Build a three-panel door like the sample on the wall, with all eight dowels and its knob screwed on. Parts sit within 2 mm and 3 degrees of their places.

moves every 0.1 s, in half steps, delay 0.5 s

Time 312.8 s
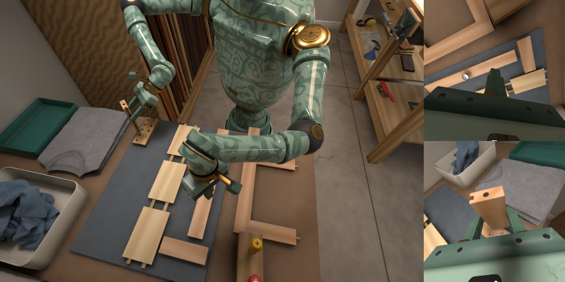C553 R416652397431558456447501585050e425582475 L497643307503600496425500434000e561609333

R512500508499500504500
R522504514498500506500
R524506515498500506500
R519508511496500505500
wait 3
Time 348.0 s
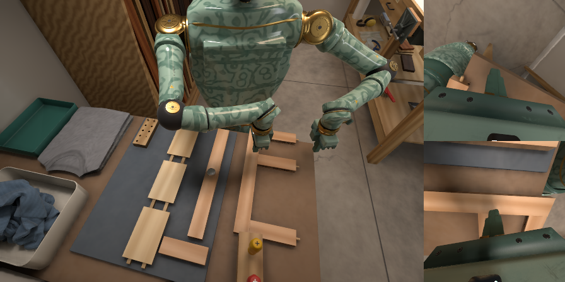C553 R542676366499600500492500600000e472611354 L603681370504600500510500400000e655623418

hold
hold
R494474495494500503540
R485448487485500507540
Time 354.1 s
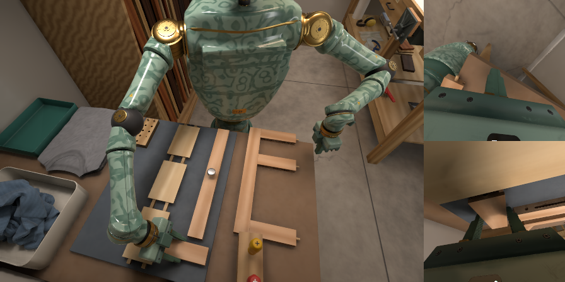C553 R475682279556582487523500597050e436615355 L604681368504600500513500401000e655623418

R500426502e482464502 L500464500
R500446502 L500466502
R500472502 L500480502
R500488500
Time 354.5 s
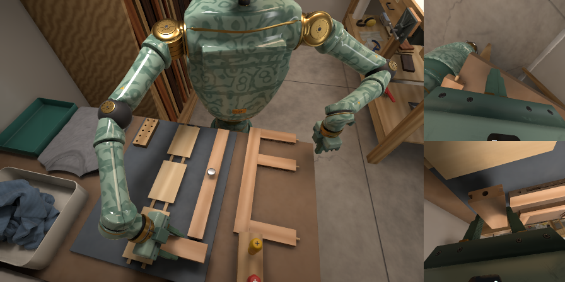C553 R475666279555582487523500597050e429606355 L604680369504600500513500401000e655622417

hold
hold
hold
hold
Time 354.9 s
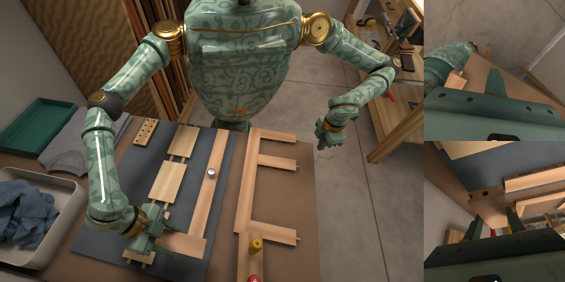C553 R475654279556582487523500597050e426600356 L604673369504600500513500401000e656619416

L500498500
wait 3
B500497496
B498488485
L496498500 B496476468
L492496501 B494465453
B492457442
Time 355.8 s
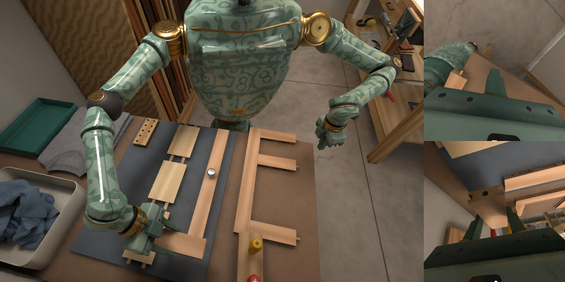C553 R475654279556582487523500597050e426600356 L604673368504600500513500401000e656619416

B491453437
B491453437
B492457442
B493465453
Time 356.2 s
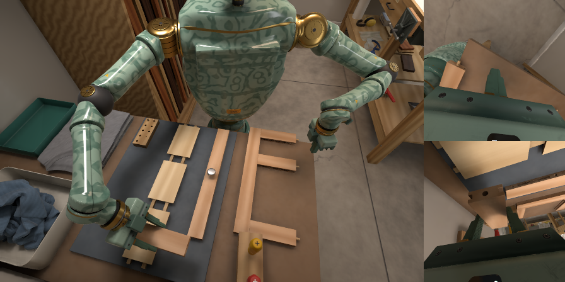C553 R452654284554582482531500595050e410600365 L588674363504600500505500400000e644619406

B496476467
B498488484
hold
hold
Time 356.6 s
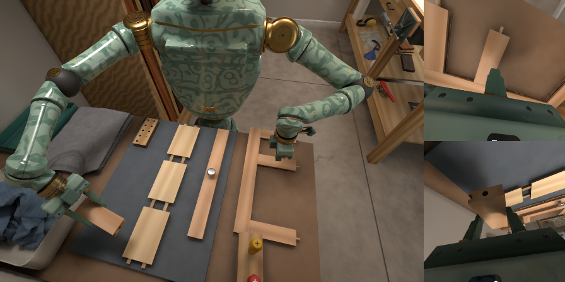C553 R405655302551582473547500588050e378600389 L553673355504600499487500401000e616619388

hold
hold
hold
hold
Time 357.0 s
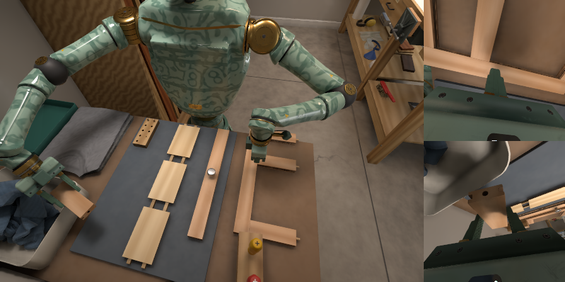C553 R390654310549582470553500585050e369600399 L541673354504600499481500402000e606619383

R499474506506512501500
R496452517512528499500
R490442537518546500500
R489452558522556497500
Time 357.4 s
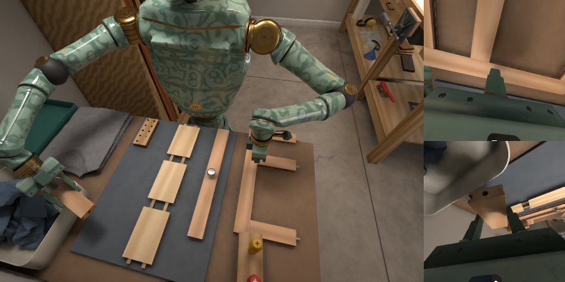C553 R390654310549582470553500585050e369600399 L541673354504600499481500402000e606619383

R493464576525562494500
R500478588529564491500
R509488599532564486500e466466574
R517492609535562482500e472472572
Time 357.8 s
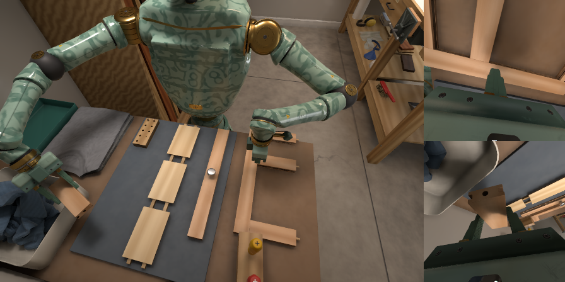C553 R389647314542585468568494573050e364594404 L541673354504600499481500402000e606619383

R530496618538558479500e476480573
R539498624542554476500
R545502625543548474500
R552502626545544473500
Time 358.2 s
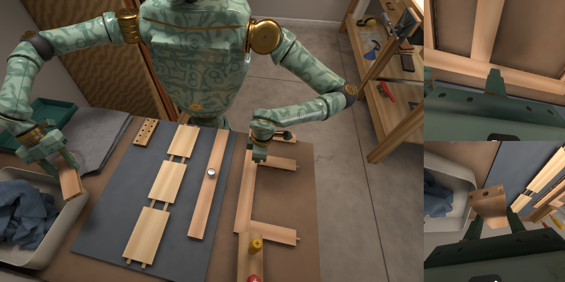C553 R389642331532589467592479533050e355587419 L541673354504600499481500402000e606619383

R558504626549538474500
R564504625552534476500
R565506622554530475500
R567506620556528475500
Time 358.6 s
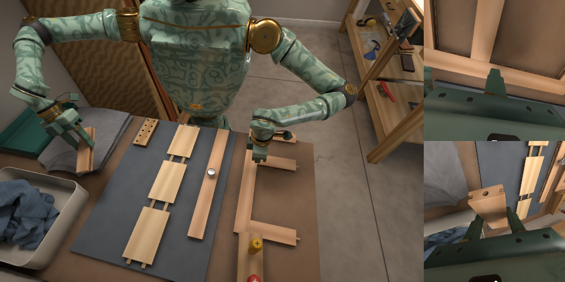C553 R396641356536591479591461486050e350584435 L541673354504600499481500402000e606619383

R567510620558524476500
R569514620563522479500
R568522616567518480500
R561528605568516482500
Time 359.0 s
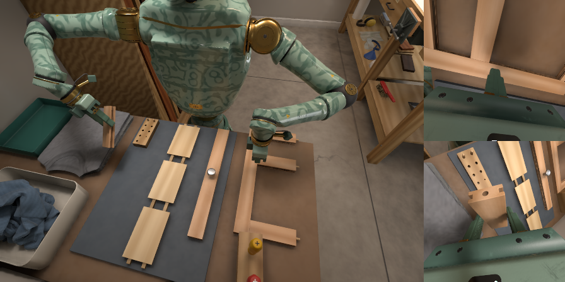C553 R409643382549587499575458449050e349586446 L541673354504600499481500402000e606619383

R545536578558512486500e500508471
R526536549543506492500e502508463
R509524522524502497500e502512475
Re501508494
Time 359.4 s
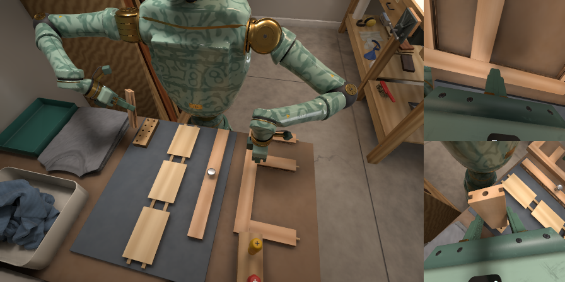C553 R423646406563573526559477422050e349590451 L541673354504600499481500402000e606619383

R500500502
hold
hold
hold
